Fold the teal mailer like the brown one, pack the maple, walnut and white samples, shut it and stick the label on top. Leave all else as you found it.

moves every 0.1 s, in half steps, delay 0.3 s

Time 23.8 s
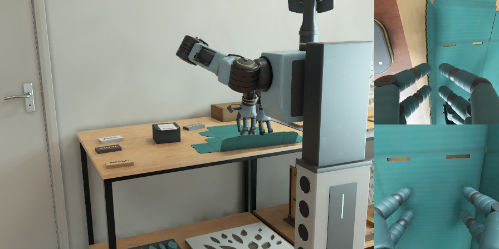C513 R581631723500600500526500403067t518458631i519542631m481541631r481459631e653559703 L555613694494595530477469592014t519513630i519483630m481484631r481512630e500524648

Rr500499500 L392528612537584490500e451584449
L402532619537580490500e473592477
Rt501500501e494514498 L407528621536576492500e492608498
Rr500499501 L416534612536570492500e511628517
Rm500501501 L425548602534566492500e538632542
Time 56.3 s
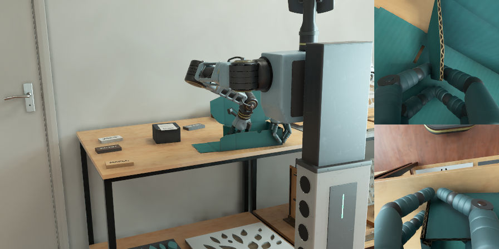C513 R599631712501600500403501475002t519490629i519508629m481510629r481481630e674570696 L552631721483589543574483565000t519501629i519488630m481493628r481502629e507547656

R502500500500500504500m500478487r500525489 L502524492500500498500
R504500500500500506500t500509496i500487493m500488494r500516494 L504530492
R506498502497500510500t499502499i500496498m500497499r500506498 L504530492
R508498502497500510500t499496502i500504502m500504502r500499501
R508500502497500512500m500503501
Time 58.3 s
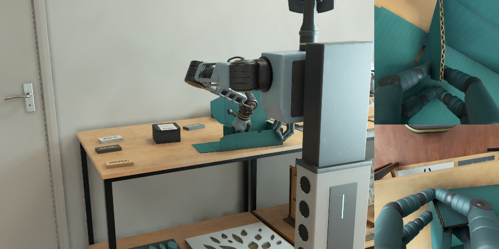C513 R601629713479598495406478475000t518494628i519505627m481508630r481488628e685569692 L552631721483588544574482565000t519501629i519488630m481494627r481503629e507548656

R502510500t500495502i500506502m500500499r500495501
R502512500
Rt500497501i500504502r500496501
Rt500507497i500490496m500486494r500510497
Rt500516492i500477487m500475486r500523489
Rt500519490i500474483m500471482r500526486
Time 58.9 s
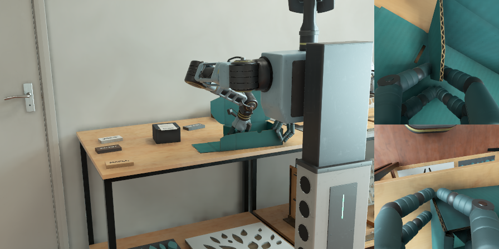C513 R601630713479598495406478475003t518490630i519509628m481510630r481485629e685569691 L552631721483588544574482565000t519501629i519488630m481494627r481503629e507548656

R502502502t500513493i500480488m500475485r500521489
Rt500506497i500489494m500483492r500512495
Rt500499500i500499499m500493497r500502499
Rt500495502i500506502m500500501r500495501
Rt500495502i500506502m500499500r500495501
Rt500499500i500501500m500495498r500501500
Rt500510495i500486492m500482490r500515494
Rt500519490i500474484m500471482r500526487
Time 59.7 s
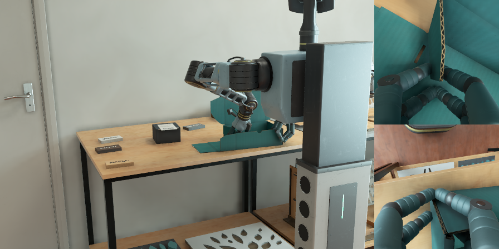C513 R601630713479598495406478475000t518491629i519506627m481509630r481487629e685569691 L552631721483588544574482565000t519501629i519488630m481494627r481503629e507548656

Rt500517491i500477485m500471481r500525486
Rt500510495i500485491m500478487r500517491
Rt500504498i500494497m500487493r500508496
Rt500497502i500504502m500496499r500498501
Rt500495502i500507503m500499500r500495502
Rm500499500
Rt500501500i500499500m500495498r500501500
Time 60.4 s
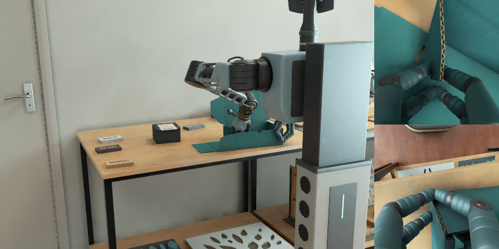C513 R601630713479598495406478475000t518493628i519504626m481508630r481488628e685569691 L552631721483588544574482565000t519501629i519488630m481494627r481503629e507548656

Rt500511495i500485492m500482490r500515493
Rt500519490i500474483m500471481r500527485
Ri500476485m500471481r500525486
Rt500510495i500485491m500478487r500517491
Rt500503499i500494497m500487494r500508497
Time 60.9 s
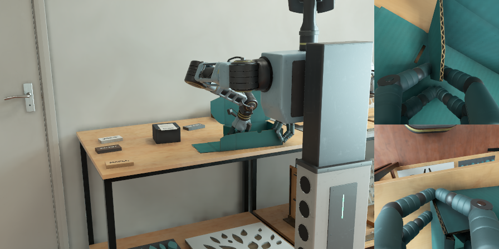C513 R601630713479598495406478475000t518493628i519505627m481508630r481488628e685569691 L552631721483588544574482565000t519501629i519488630m481494627r481503629e507548656

Rt500497502i500503502m500496499r500498501
Rt500495502i500507503m500499500r500495502
Rm500499499
Rt500501500i500499500m500495498r500501500
Rt500511495i500485492m500482490r500515493
Rt500519489i500473483m500471481r500527485
Rt500515491i500478485m500473482r500523487
Rt500508496i500488493m500481490r500514494
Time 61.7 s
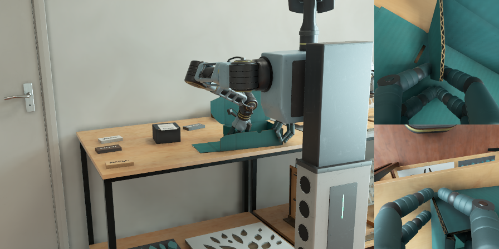C513 R601630713479598495406478475004t518489630i519509629m481510630r481484630e685569691 L552631721483588544574482565000t519501629i519488630m481494627r481503629e507548656

Rt500501500i500497499m500491496r500504499
Rt500495503i500507503m500499500r500495502
Rt500495502m500499500
Ri500505502m500499499
Rt501505498i500493497m500489495r500507497
Rt501515492i500479488m500477487r500520490
Rt500519489i500473482m500470481r500527485
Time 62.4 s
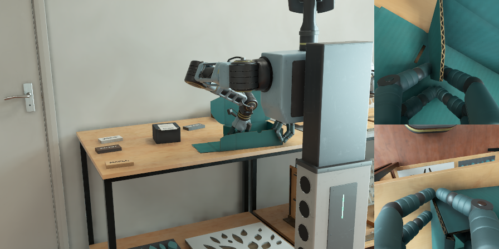C513 R601630713479598495406478475002t518490630i519508628m481510630r481485629e685569691 L552631721483588544574482565000t519501629i519488630m481494627r481503629e507548656

Rt500514492i500479486m500473483r500523488
Rt500507497i500488494m500482490r500514494
Rt500501500i500497499m500491496r500504499
Rt500494503i500507503m500500499r500495502
Rt500495502
Rm500499499r500496501
Rt500505497i500493496m500489495r500507497
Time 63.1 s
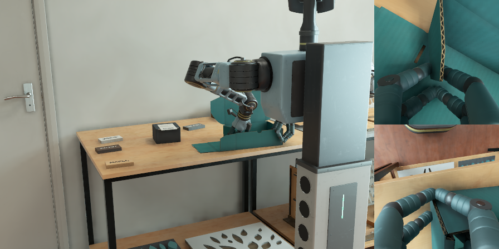C513 R601630713479598495406478475000t519492629i519506627m481509630r481487629e685569691 L552631721483588544574482565000t519501629i519488630m481494627r481503629e507548656

Rt500515492i500479488m500477487r500521490
Rt500519489i500473482m500470481r500527484
Rt500514493i500479487m500473484r500523488
Rt500508497i500488494m500482490r500513494
Rt500501500i500498499m500491496r500504499
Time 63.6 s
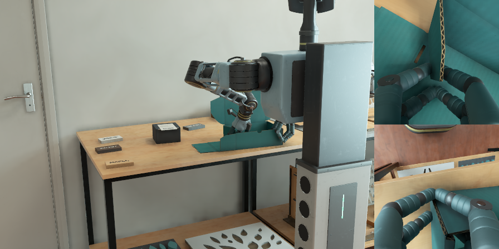C513 R601630713479598495406478475000t519494627i519504626m481508629r481488628e685569691 L552631721483588544574482565000t519501629i519488630m481494627r481503629e507548656

Rt500495503i500507503m500499500r500495502
Rt500495502m500499500 Lt500484490i500526485m500520488r500476484
L504522494t500493496i500511495m500509496r500489494
Rt500505497i500493497m500489495r500507497 L504514494t500501500i500499500m500499500r500501500
R500502500t500515492i500479488m500477487r500521490 L504508494t500502500i500497500m500497500r500503500
R500502500t500519490i500473483m500471481r500527485 L504502494t500504500i500495500m500495501r500504500
R502502500t500514492i500479486m500474483r500524487 L504478496t500516500i500488500m500484503r500514501
R500502498t500507496i500488493m500483490r500515493 L506444498t500511501i500492501m500485505r500510502
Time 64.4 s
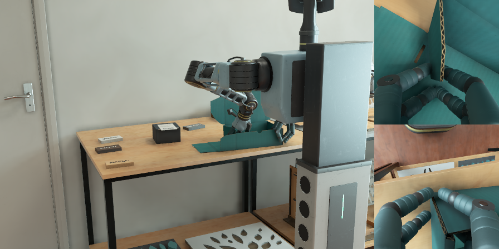C513 R601630713479598495406478475003t519490629i519509628m481509630r481485629e685569691 L552631721484589543574482565000t519503630i519488630m481493627r481504629e507548656

R500504496504500502500t500501500i500498499m500492496r500505498 L518412503494486492500t500507501i500493501m500488504
R500506494512500505500t500495503i500507503m500501501r500496502 L534394504487466481500i500496501m500500502
R500506494516500505500t500495502m500501500 L557398515480440467500m500505501
R500506494518500505500t500498501i500503501m500498499r500501500 L581414524472420454500
R502506496520500505500t500509496i500487493m500484492r500515494 L598440533467406446500i500505500
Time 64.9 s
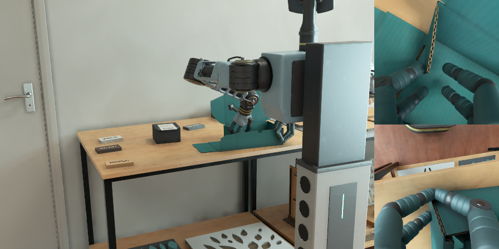C513 R601631713478598496406478475000t519493628i519504627m481507629r481487629e686569691 L554624721484589542573482566023t519515631i519476631m481479630r481515630e506544656

R500506496520500505500t500518490i500475484m500473483r500527486 L610464540465402444500i500509500
R500502496516500505500t500518490i500475484m500473482r500527485 L614482542467404446500i500509500
Rt500511495i500484491m500479488r500520490 L614492540471412450500
Rt500504498i500493496m500488493r500511495 L592512531480436463500
Rt500498501i500502501m500497498r500501499 L565534519489466479500
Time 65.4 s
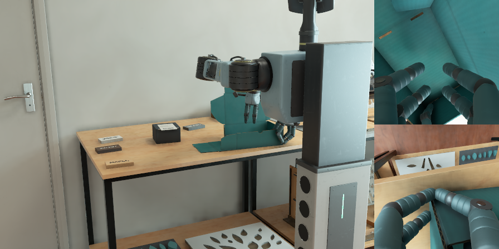C513 R601632713475596509407478472000t519493628i519504626m481507629r481486629e689570689 L571608726498599517518484597022t519516631i519478631m481484631r481516630e519543662

Rt500495502i500507503m500502501r500497501 L536544510
L514540503
Rt500500501i500501501m500498499r500502500 L502532498
Rt500510496i500486493m500484492r500516494 L498524498502500500500
R500502498t500518490i500474484m500473483r500527486 L496520498
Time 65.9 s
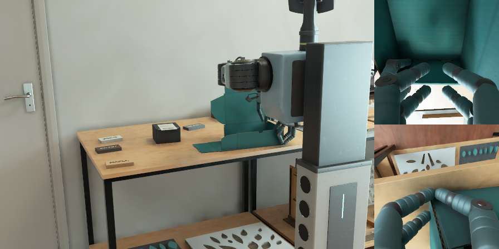C513 R602632713474596512407478471000t519491629i519506627m481508629r481484629e690570688 L590611732517598504474501597016t519516631i519484631m481484631r481516630e538550666

R498504498t500517490i500475484m500474483r500528484 L496522498m500499500
R498504498t500511494i500484490m500480488r500522489 L494528498r500500501
R498504498t500504498i500493496m500489494r500512495 L494532498m500499501
R498504498t500498501i500502501m500498499r500502499 L494532498
Rt500495502i500507503m500502501r500497501 Lm500499502r500501502
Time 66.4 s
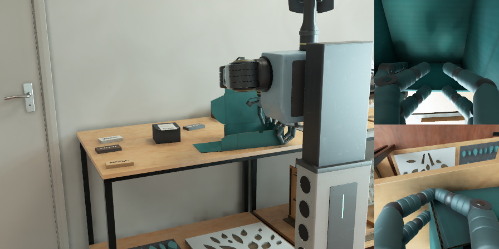C513 R602632713474596513407478471000t519494628i519504626m481506629r481486629e690570688 L590615732518598505474500597016t519516631i519484631m481485630r481516630e539552665

Rr500498501
Rt500499500i500501501m500498499r500502500 L496530498m500499503
Rt500510496i500486493m500485492r500516494 Lr500501503
Rt500518491i500474484m500474484r500528486
Rt500517490i500475483m500474482r500529484 Lm500499503r500502503
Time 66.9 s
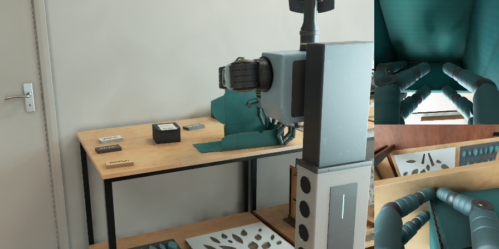C513 R602632712474596513407478471003t519489629i519509629m481508630r481483630e689570688 L590615732520598506474499597016t519516631i519484631m481484630r481515630e538553665

Rt500511494i500483490m500481488r500522489
Rt500504498i500492496m500489494r500513495 Lm500499503
Rt500498501i500502501m500498499r500503499
Rt500495502i500507502m500503500r500498500
Ri500506502m500502501r500499500 Lm500498503
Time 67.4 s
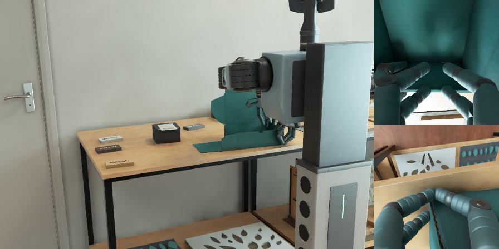C513 R602633712474596513407478471000t519494628i519504627m481505628r481485629e689570688 L590615732521598506474499597016t519516631i519484631m481484631r481515631e538553665

Rt500499500i500501500m500499499r500503499
Rt500510496i500486493m500486493r500517494 Lr500503502
Rt500518490i500474484m500475484r500528486
Rt500517490i500476484m500475483r500529484 Lm500497502
Rt500511494i500484490m500481488r500522489
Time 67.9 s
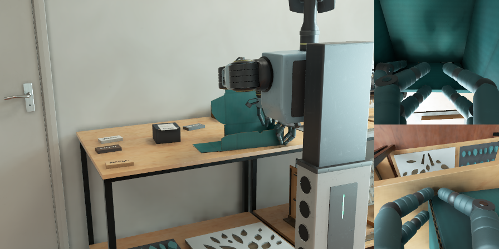C513 R601632712474596513407478471004t519489629i519509628m481507629r481482630e689570688 L590615732521598506474500597016t519516631i519484631m481485631r481516631e538553665

Rt500504499i500493497m500489495r500513495 Lm500496502
Rt500498501i500502501m500498499r500503499
Rt500495502i500507503m500503501r500499500
hold
Rt500500501i500501500m500499499r500503499 Lm500496503
Rt500510496i500486493m500486493r500516494 Lr500504502
Rt500518490i500474484m500475484r500528486
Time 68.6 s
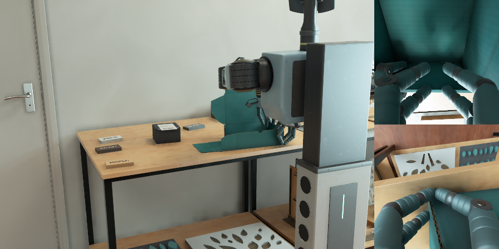C513 R601632712474596513407478471000t519491629i519506627m481507629r481483630e689570688 L590615732521598506474500597016t519516631i519484631m481484631r481515631e538553665

Rt500517490i500476485m500475484r500529485
Rt500511494i500484491m500481489r500522490
Rt500504498i500493496m500489494r500513495 Lr500504502
Rt500498501i500502501m500498499r500503499 Lm500495503
Rt500495502i500507503m500503501r500498501
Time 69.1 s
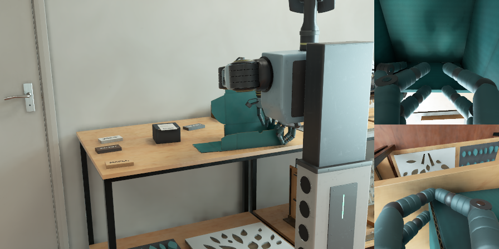C513 R602632712474596513407478471000t519493628i519504626m481505628r481485629e689570688 L590615732521598506474500597016t519516631i519484631m481485631r481515631e538553665

Rr500499500
Rt500499500i500501501m500499500r500503499 Lr500505502
Rt500510495i500486493m500486493r500517493
Rt500513494i500482491m500483491r500519492 L492520496
Rt500503499i500494497m500493496r500512496 L482490491m500494503
R498500502t500490502i500510502m500507501r500501500 L463464482500502508500t500502500i500498500m500491503r500507502
R498498498t500484503i500519504m500515502r500494502 L440446465506506506500m500496500r500502500
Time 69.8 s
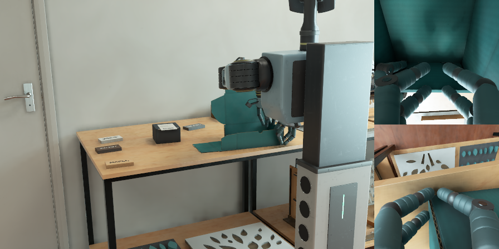C513 R601632712474596513407478471000t519492628i519506628m481506629r481484629e689570688 L590615732521598506474500597016t519516631i519484631m481485631r481516631e538553665

R500490492i500517504m500515503 L415450445516518505500t500502500m500501498r500499499
R501472488t500490502m500511502r500493502 L397466436532538506500m500503498r500497498e345468448
R501444490t500494502i500504501m500504501r500497501 L389482440546556508500r500498499
R501394490t500499500e507460512 L384494450554566509500
R498362492t500501500 L382502458558570509500
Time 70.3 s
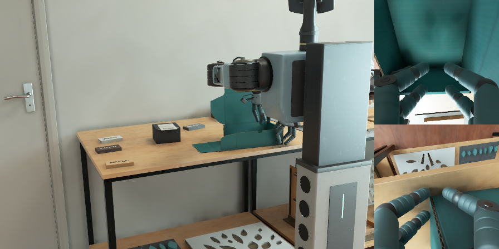C513 R601632713473596512407478471020t519482630i519518630m481517630r481482630e690570688 L581610728517598508477496597019t519517631i519482631m481479633r481520632e524549663

R488366495500500498500 L380508464560572509500
R467400512498500492500t500501500i500499500 L380510464559572511500
R433448549495502480500t500501500 L380508464559572511500
R404488581492504470500t500501500 L380508468560570509500
R393516592492504466500 L385516478556568509500
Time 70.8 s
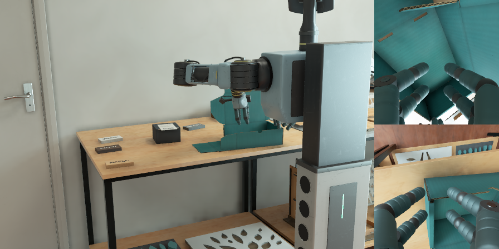C513 R601611711473596513407478471028t519478631i519522631m481521631r481479631e691563691 L556608719522590537523458588020t519518631i519482631m481481632r481518631e492546644

R395532589494504468500 L390524488554562507500
R433572559497502476500 L407542517546550506500
R477616521 L427564546538538506500
R506630498e487546485 L467572554524524505500
R512614495e501540486 L502566544
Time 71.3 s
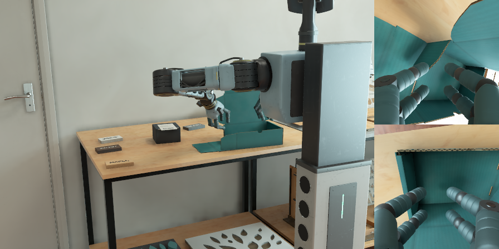C513 R583607726493600507404495474026t519479631i519521631m481521631r481478631e661561702 L532611714542572555561432542020t519518631i519482631m481481632r481518631e477550617

R508580496 L517544525506504502500
R504554496
R502538496
R502532498
R502528498
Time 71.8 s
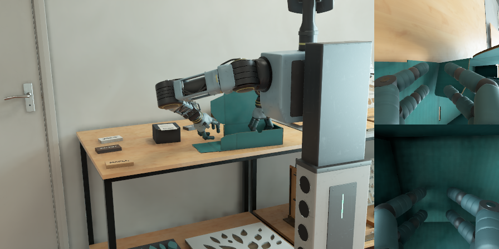C513 R581630729499600506403500474026t519479631i519521631m481521631r481478631e654568700 L524623723551563559568429519020t519518631i519482631m481481632r481518631e480561620

hold
Rt500499501i500501501m500499500r500501500
Rt500503500i500496500m500494498r500506498
Rt500506499i500491498m500489497r500511497
Rt500509498i500488497m500487495r500513495
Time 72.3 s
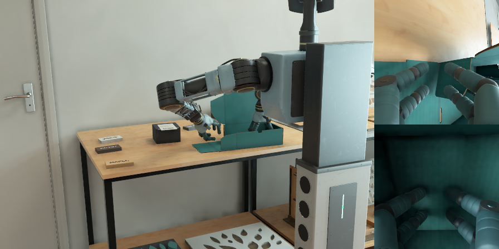C513 R581633729499600506403500474026t519478630i519520630m481521631r481478631e653570699 L525624723550563559568429518020t519518631i519482631m481481632r481518631e480562621

Rt500508498m500491497r500509497
Ri500494499m500497499r500503499
Rt500504501i500500501m500503501r500498501
Rt500502502i500504502m500506502r500495502 L500498498
Rt500501502i500505502m500507502r500493502
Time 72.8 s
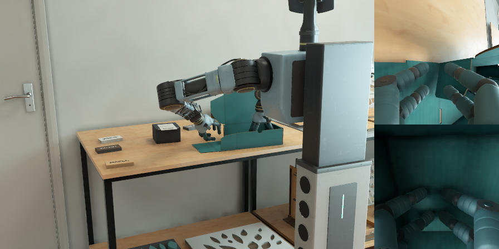C513 R581633729500600506403501474014t519481628i519511628m481509627r481491627e652570699 L525624723550563559568429518020t519518631i519482631m481481632r481518631e481562621

Rt500500502i500507503m500506502r500494502
Rr500495502
Rt500499502i500507503m500503501
hold
Rr500499500 L512504503500498506500
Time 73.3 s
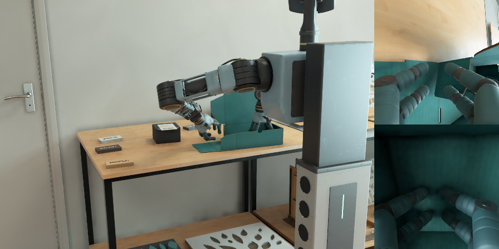C513 R581633729500600506404502474014t519481629i519511628m481515629r481485629e652570700 L525624723550563559568429518020t519518631i519482631m481481632r481518631e480562621

Ri500507502 L542510504497496520500
R500524498 L572514504496494534500
R500526498t500501501i500506502 L590512509498494538500
Ri500504502m500499500r500501499 L591506515501494528500e532478568
R500528498t500502501m500498499r500502499 L585502525503494514500e535506556
